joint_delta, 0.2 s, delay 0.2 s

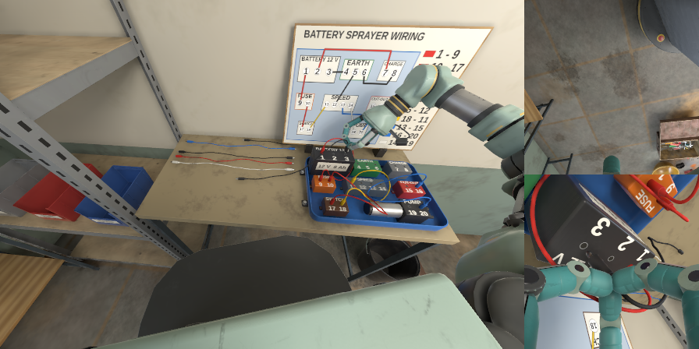R joints 84 67 -79 82 -94 102 73, 497 -375 137, 4 54 -84, -1 84 54, 1, tips 0 -7 130, 8 4 132, -8 3 132. L joints 167 79 -117 129 -121 165 -107, 220 383 326, 0 0 -100, 0 -100 0, 142, tips 0 82 147, 71 -41 147, -71 -41 147. Torso joints 350. Base. Head -10 50. Camera 100 -13 530, 63 -11 -77, -17 -99 0

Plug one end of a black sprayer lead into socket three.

R498496498497498502501499t500502499i494497496m507497495 B500500500
